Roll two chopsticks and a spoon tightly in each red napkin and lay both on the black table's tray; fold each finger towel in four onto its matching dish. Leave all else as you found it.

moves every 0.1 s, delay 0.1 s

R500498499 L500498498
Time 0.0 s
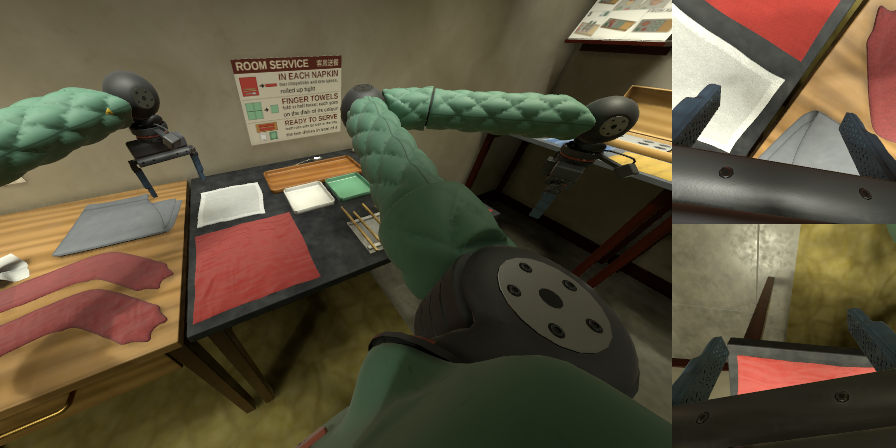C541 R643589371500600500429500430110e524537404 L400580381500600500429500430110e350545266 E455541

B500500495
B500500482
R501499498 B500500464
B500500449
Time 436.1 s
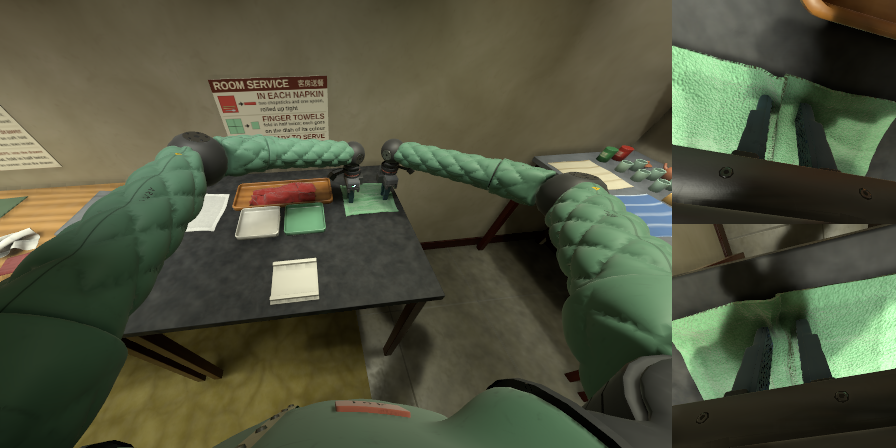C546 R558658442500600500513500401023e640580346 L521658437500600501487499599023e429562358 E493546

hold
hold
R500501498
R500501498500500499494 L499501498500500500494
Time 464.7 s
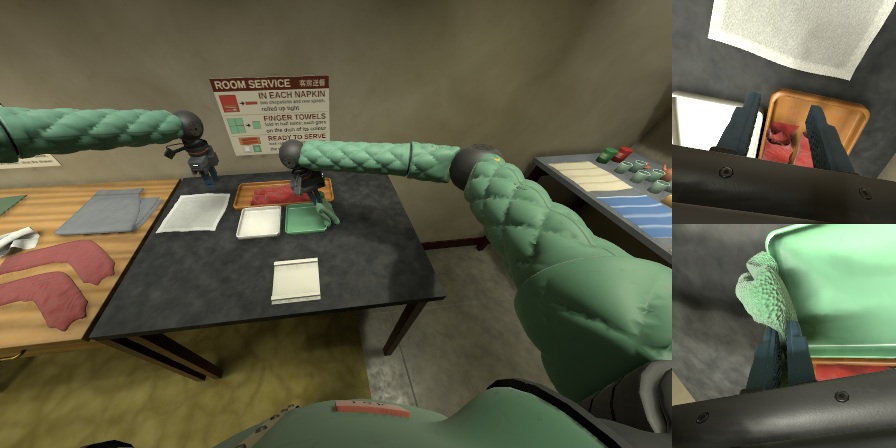C546 R489639409531595504406531489007e594575368 L393626421500600500489500599043e342533309 E493546

R489506498501500495500e472491506
R489505498501500495500e471496505
R489507497501500494500e469495505
R489506498501500495500e469489505
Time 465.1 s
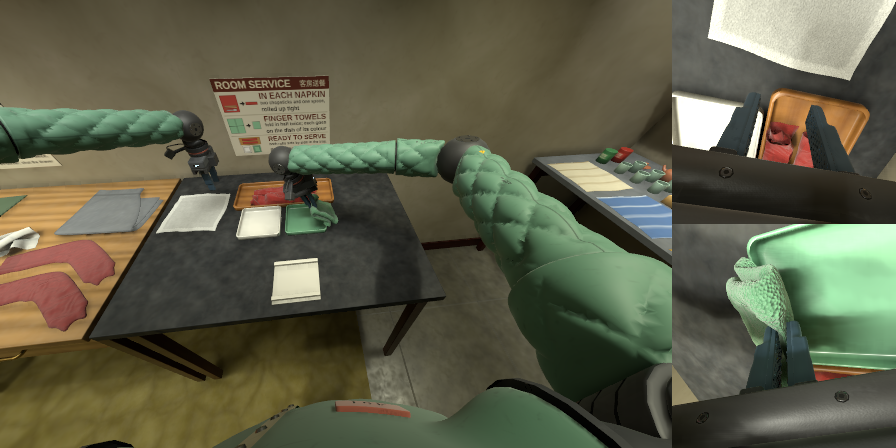C546 R485642408538592505408538490007e585570370 L393626421500600500489500599043e342533309 E493546

R488506498501500496500e470491504
R489506498500500496500
R489507497500500496500
R490507498501500497500
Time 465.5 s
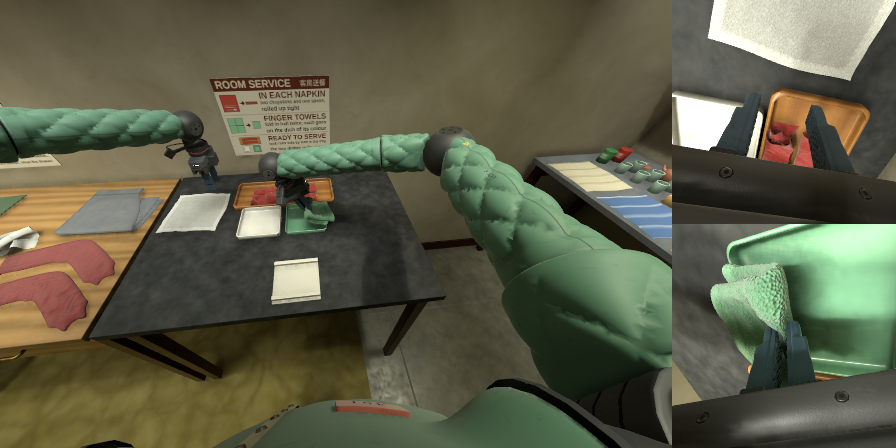C546 R480645408544589505411545490007e576566372 L393626421500600500489500599043e343533309 E493546

R489507497501500497500
R489507498501500497500e473501500
R488507497500500497500e468491501
R489506498500500497500e470493500 L501498499
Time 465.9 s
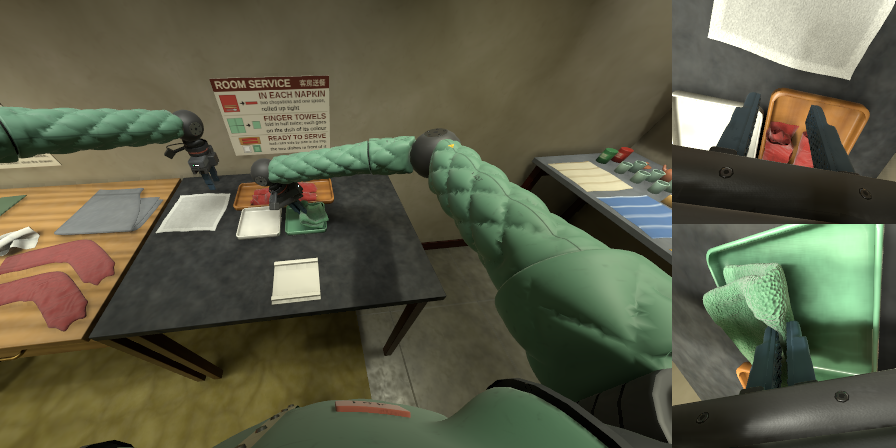C546 R475649407548587506413549491007e568567372 L393626421500600500489500599043e343533309 E493546

R489505497e475503499
R491505498501500499500
R493504498
R495502499500500499500
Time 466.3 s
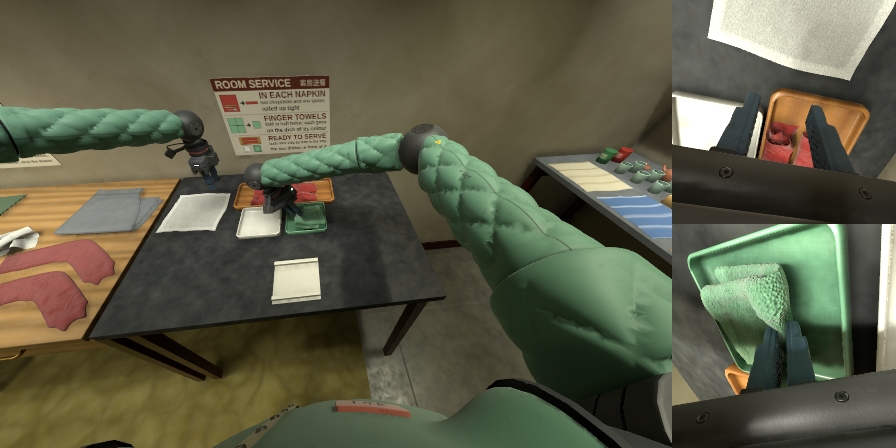C546 R470652406551586506414551491007e560564372 L393626421500600500489500599043e343532309 E493546

hold
hold
R501499498
hold
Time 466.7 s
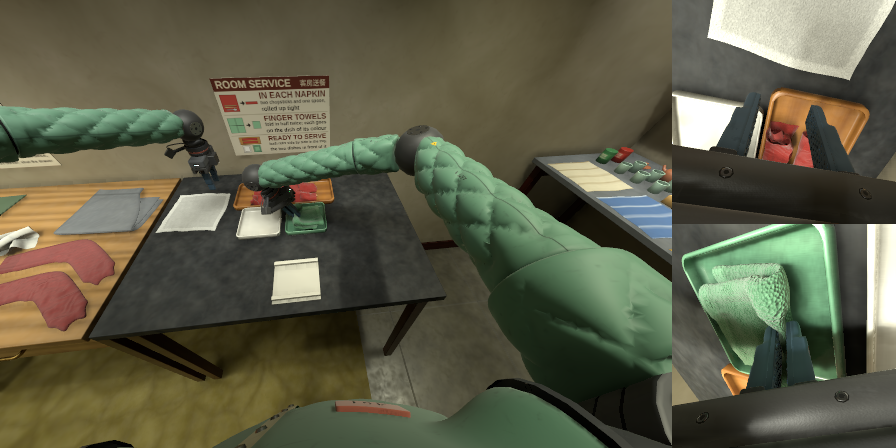C546 R469653407551586506415552491007e558565372 L393626421500600500489500599043e343532309 E493546

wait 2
R501498499
R500498499500500499500
R500497499500500498500
R499497499501500497500
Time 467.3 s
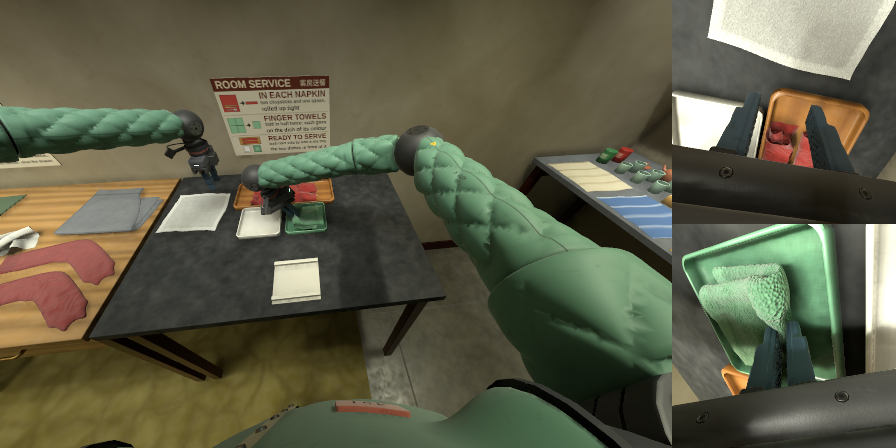C546 R469653406552585506415552491007e558565372 L393626421500600500489500599043e343532309 E493546

R499497499501500497500e481499499
R498497498500500497500e479495499
R499496499500500497500e478493499
R499497499500500497500e481496498
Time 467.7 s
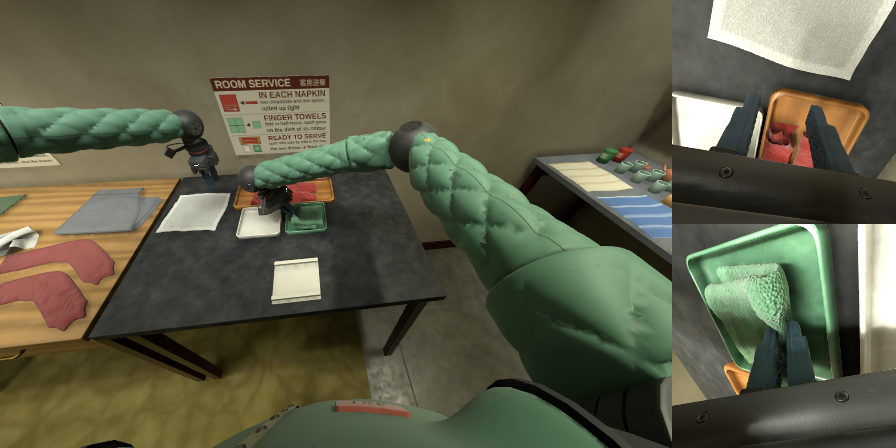C546 R468652406556583506418556491007e554562372 L393626421500600500489500599043e343532309 E493546

R500497499501500497500e482499498
Re487502498
R500498499
hold
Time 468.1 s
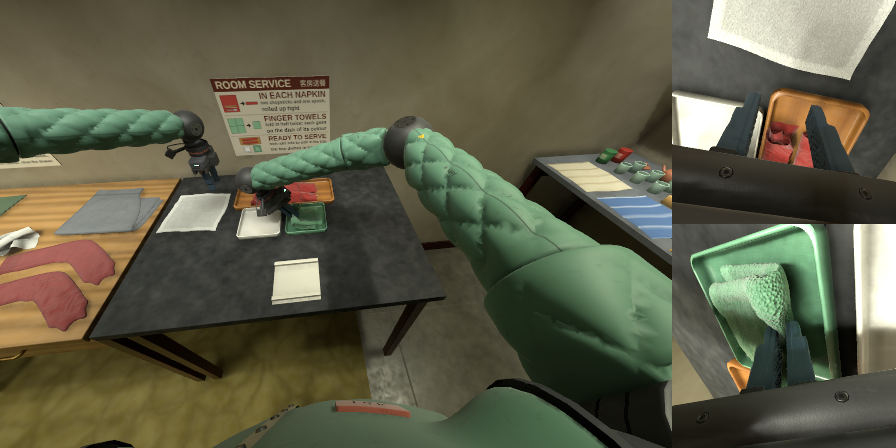C546 R468652406558581507419559492007e550560372 L393626421500600500489500599043e343533309 E493546

hold
hold
R502497499500500500508
R503496499499500500515
R503494499
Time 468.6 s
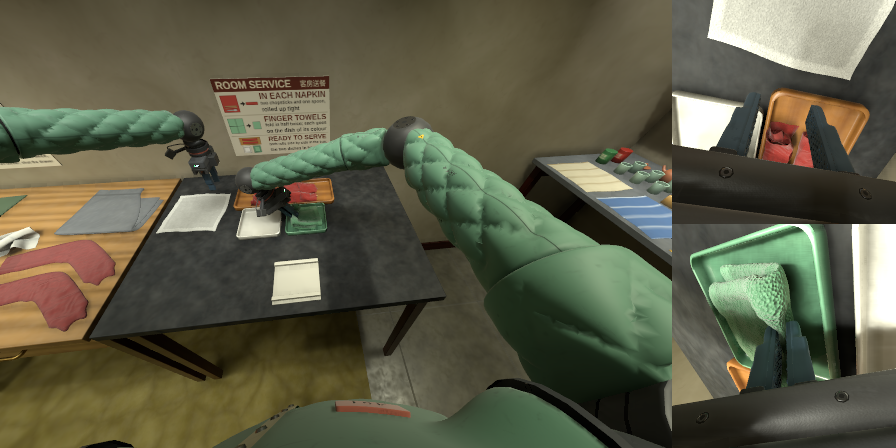C546 R467652406558581507419559491012e550560372 L393627421500600500489500599043e343533309 E493546

R501492499
R498490499500500501500
R495488498
R494488498500500501500
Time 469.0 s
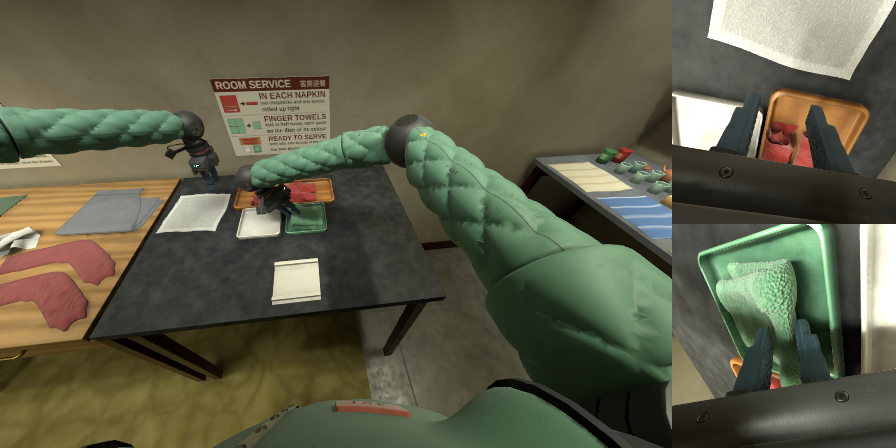C546 R467650406558581506419558491022e551559372 L393626421500600500489500599043e343533309 E493546

R494488498500500501503
R495488498500500502500e490496499
R495488498500500502504e488492499
R495487499499498504500e493493499
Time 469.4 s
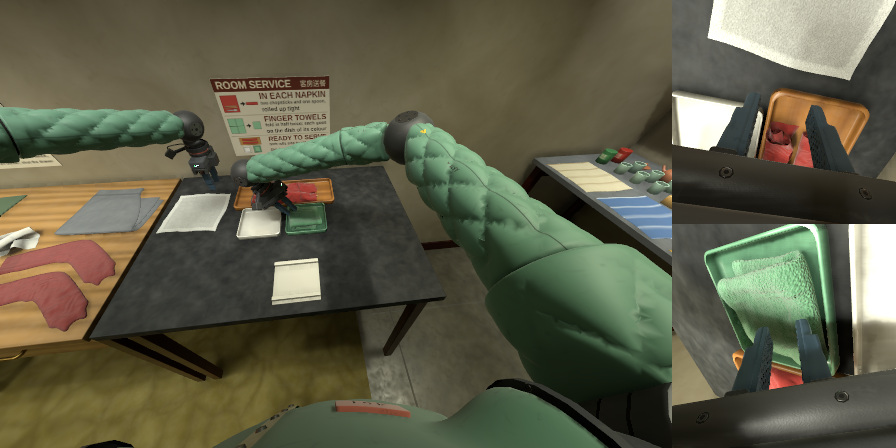C546 R465645406556582506418557491025e550556372 L393627421500600500489500599043e343533309 E493546

R495487499498497507500 Le505507507
R497487500497496508500e508500502
R497489499497496509504
R496484501497496509500
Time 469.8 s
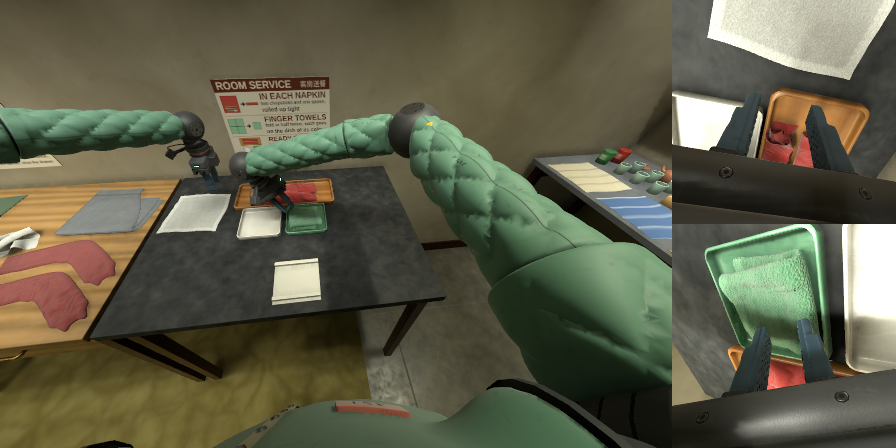C546 R462640406549587506414550486026e553552373 L393626421500600500489500599043e343533310 E493546

R497487500497496509500
R497488499497496509500
R497487500497496509504
R497488500497496508500
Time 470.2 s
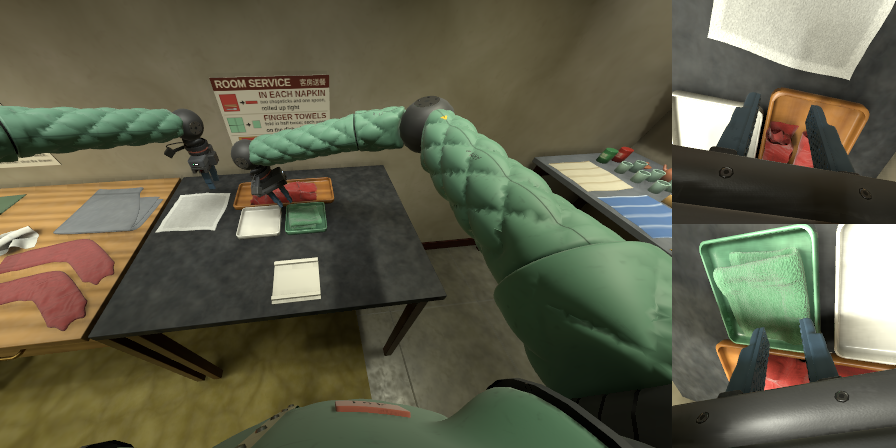C546 R460635406537593505410538479030e559550373 L393625421500600500489500599043e343532309 E493546

R498489500498496507500
R498491500498497506500
R499493500499498504500
R501497499499499502500
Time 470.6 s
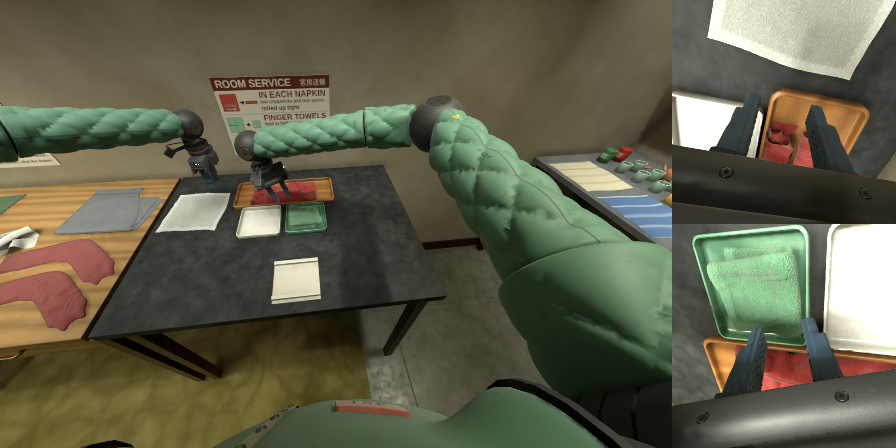C546 R459631406528596503408527473034e564550373 L393625421500600500489500599043e343532309 E493546

hold
R501498499
hold
R501498499
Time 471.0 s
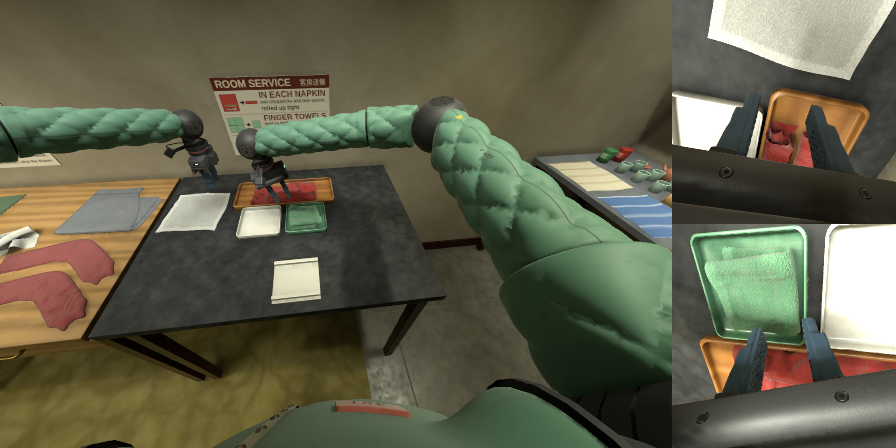C546 R459630406526597502408526472034e565550373 L393625421500600500489500599043e343532309 E493546

hold
hold
R502499499
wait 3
R499498499500498501500
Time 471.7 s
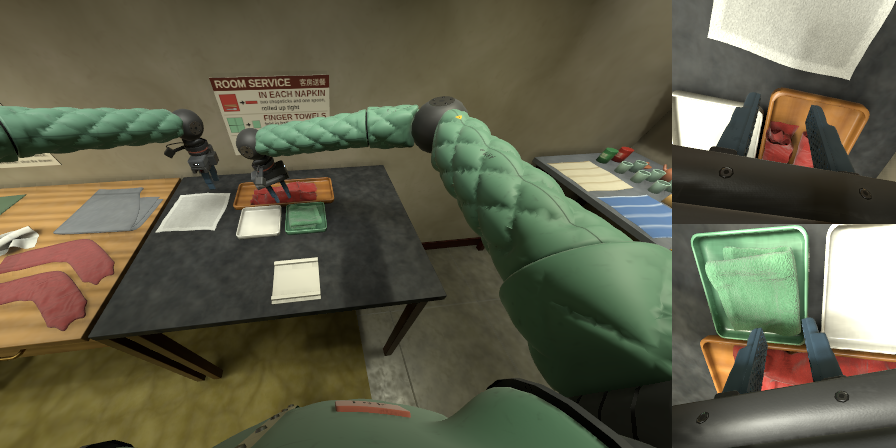C546 R459630406526597502408526472034e565550373 L393625421500600500489500599043e343532309 E493546

R498497500499495502500
R496496502498492502500e490504500
R494496504498489502503e490503501 L501499499
R492496504498486503500e491504501
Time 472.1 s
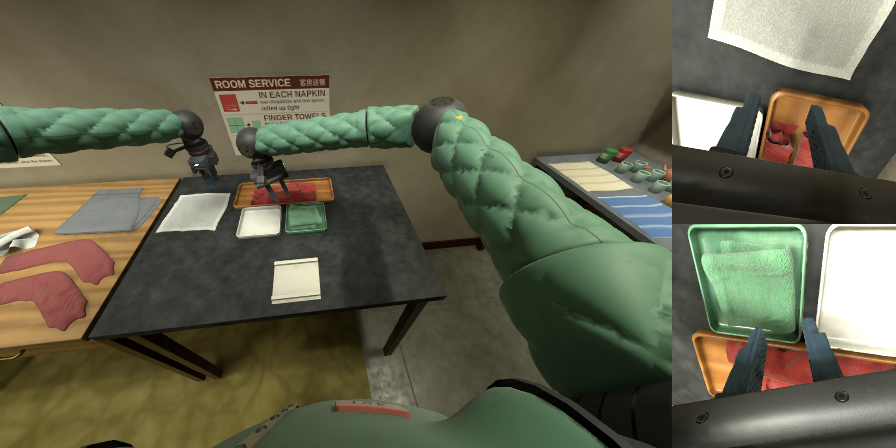C546 R457630407524597503410523464034e565551373 L393626421500600500489500599043e343533309 E493546

R492496505497485504500e490506500 L501500499500501500500
R491495505497484504500 L501499500
R491495505497483504500
R491496505497484504500 L501499499
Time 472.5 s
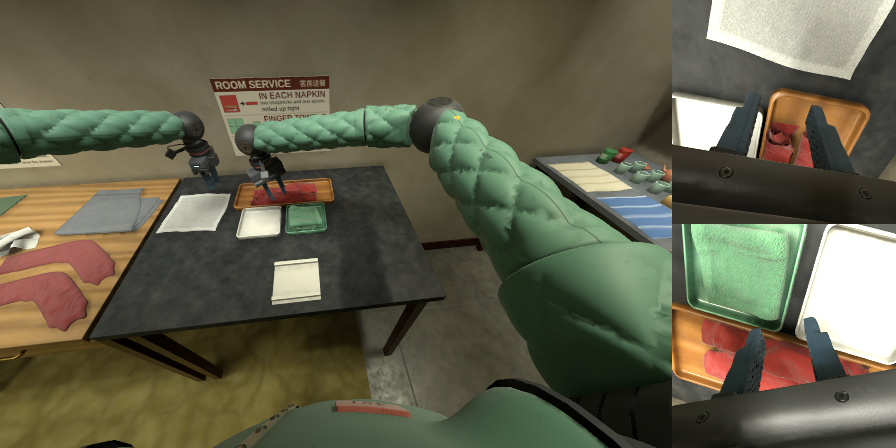C546 R453630410518598503419517444037e564551373 L393627421500600500490500600043e343533309 E493546

R491496505497484504500 L501499499
R490496505497484504503 L501499499500501500500
R490497505497483504500 L501499499
R490497505497484504500 L501499499
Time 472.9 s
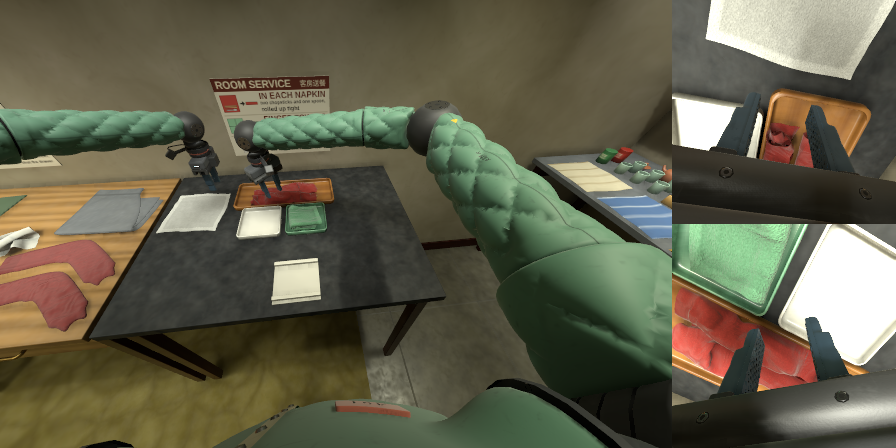C546 R449628412512599502433510426040e563552373 L393627421500600500491500600043e343533310 E493546

R490497505498484504500e487508499 L501500499
R489498506499483503500e484507499 L501500499501501500500
R488499507499483502500e479508499 L501500499
R487501507499484502503e479510498 L500502499500501500500e506509508
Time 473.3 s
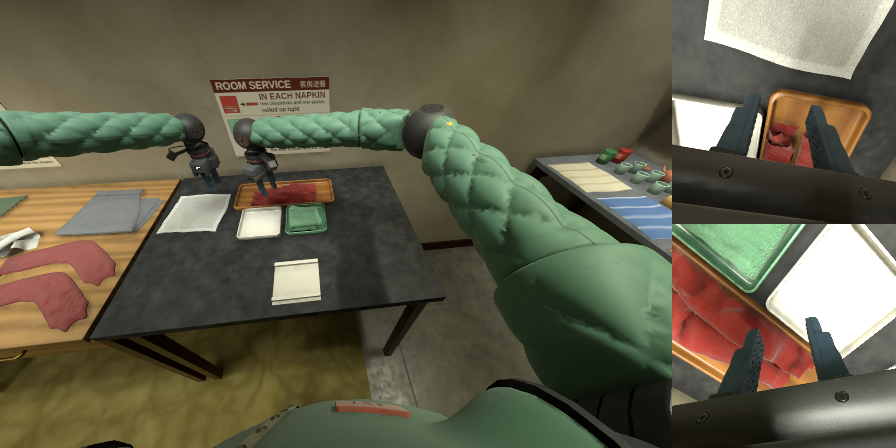C546 R444628415507600502452505412040e560553373 L393628421500600501492499600043e343533310 E493546

R486498509499483503500e479508498 L501500501
R487501508499483503500 L502501500
R488504507500483502500 L502503499
R487502507500483502500 L501501499500501500500
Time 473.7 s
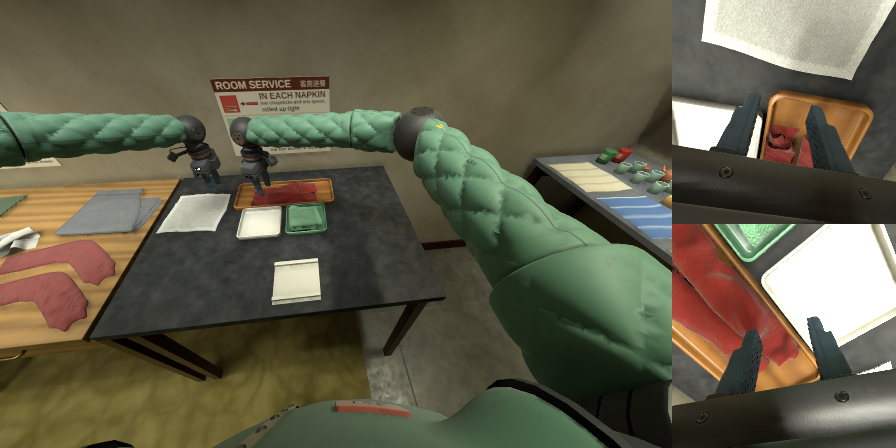C546 R438629419504600501475502403043e555555373 L393630421500600500492500600043e343534310 E493546

R487501507499484502500 L500501499
R488501507499485502500 L500501499
R490501506500487502500 L501501499
R493500504500490502500
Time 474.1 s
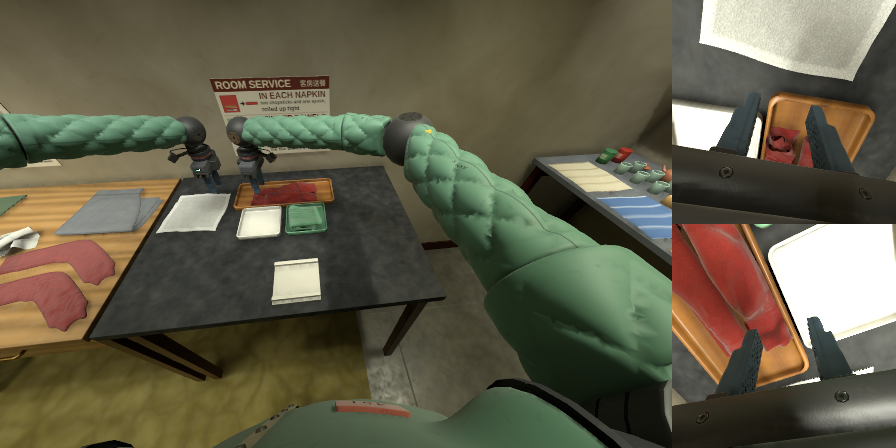C546 R433631422501600500497500400043e550558372 L393631421500600500493500600043e343535310 E493546

R496499502500493501500 L501499499
R498499501
L501499499500501500500
hold
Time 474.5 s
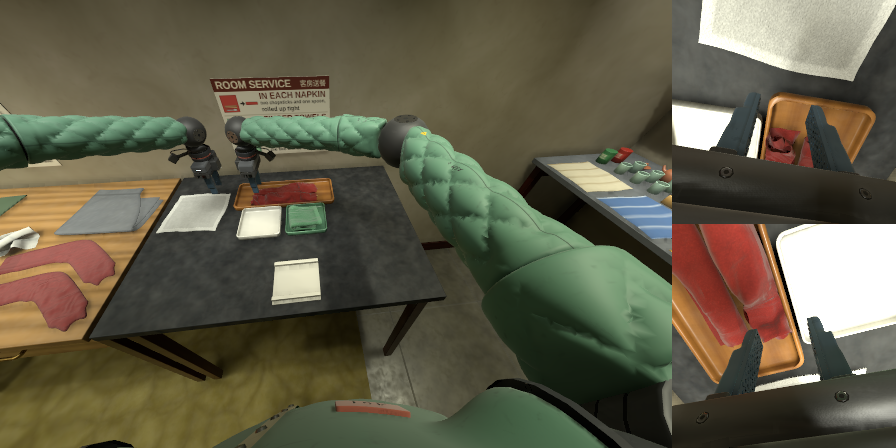C546 R431631423500600500506500400043e547559371 L393631421500600500493500600043e343535310 E493546

hold
hold
B500505500
B500513500
B500522500
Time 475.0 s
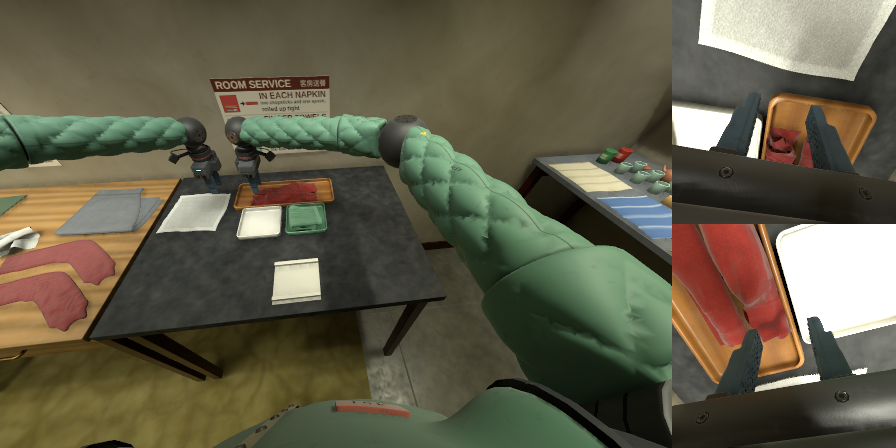C546 R431631423500600500505500400043e546559371 L393631421500600500494500600043e343536310 E493546

B500530500
B501537500
B501543500
R502498500 B500546500
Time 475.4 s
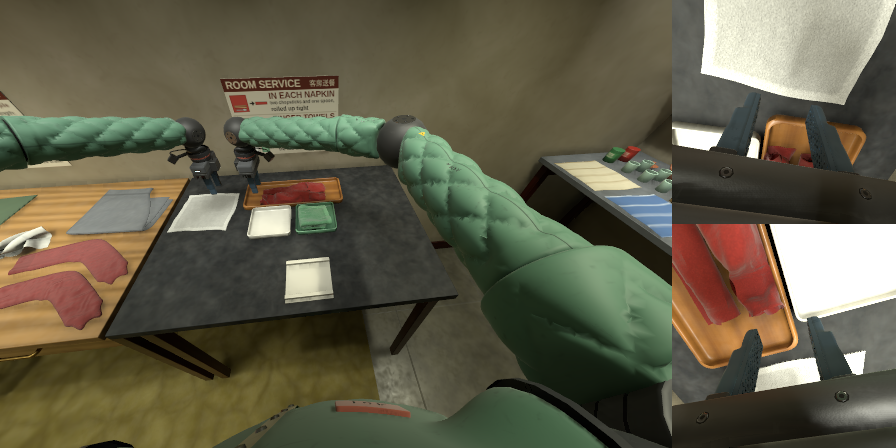C546 R430631423500600500505500400043e545559371 L392632421500600500494500600043e342536310 E493546

B500550500
B501548500
B501548500
B500543500
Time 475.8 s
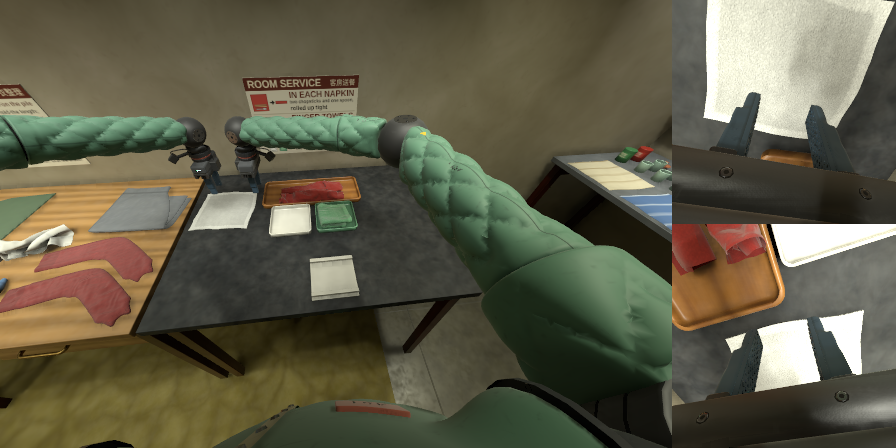C546 R431631423500600500505500400043e547559371 L393631421500600500494500600043e343536310 E493546

B500537501
B500530501
B500522500
B500513500
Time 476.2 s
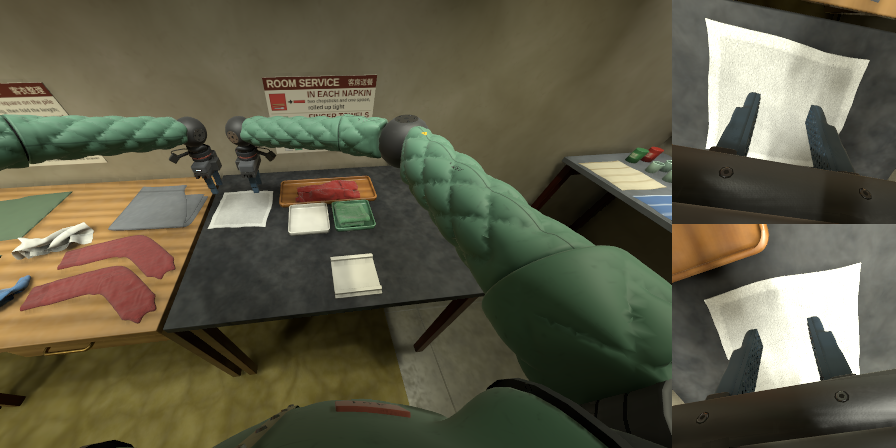C546 R432631423500600500505500400043e549559372 L394632421501600500494500600043e345535311 E493546

hold
hold
hold
hold
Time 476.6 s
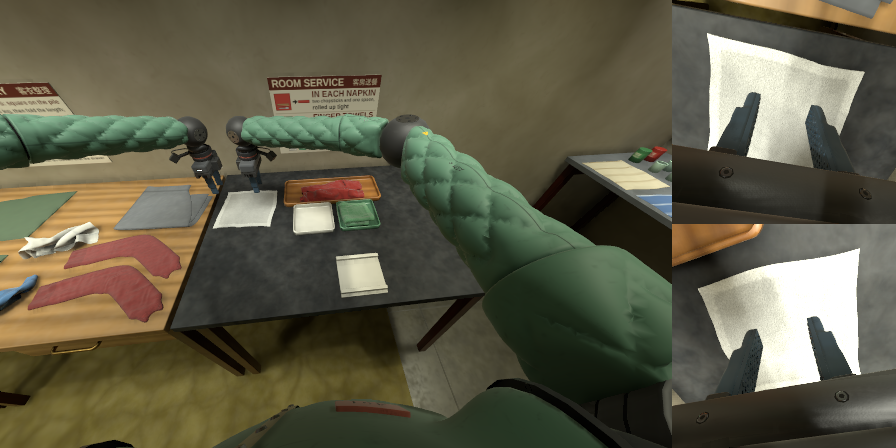C546 R432631423500600500505500400043e548559372 L394631421500600500494500600043e344535311 E493546

hold
hold
hold
hold
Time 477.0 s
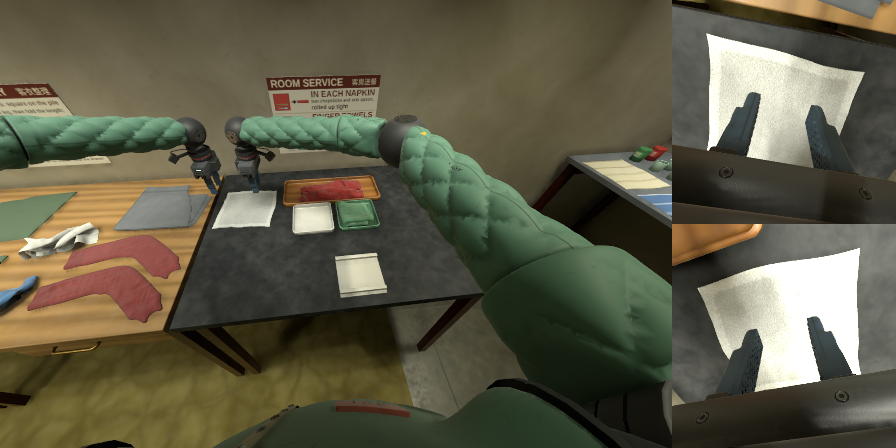C546 R431631423500600500505500400043e547559371 L393632421500600500494500600043e343536310 E493546

hold
hold
R501501499 L501501499
R501505499 L501505499
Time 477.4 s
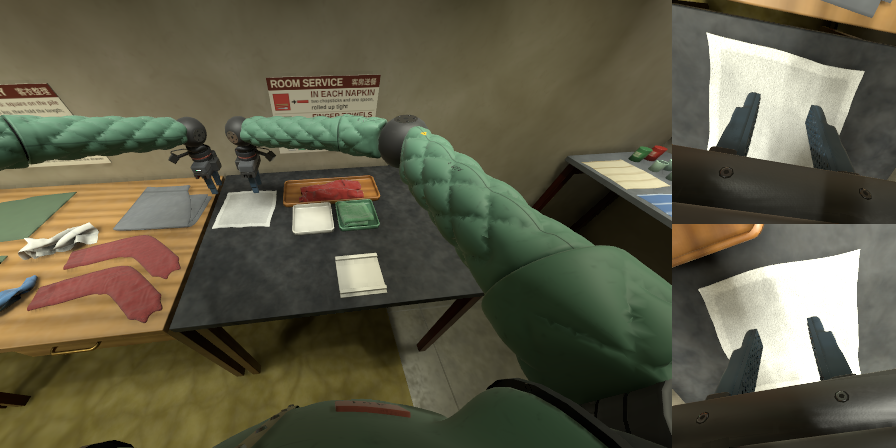C546 R431631423500600500505500400043e547559371 L393631421500600500494500600043e343536310 E493546

R502509499 L501509499
R502512500 L502512500
R503515500 L503514500
R503518500 L503517500
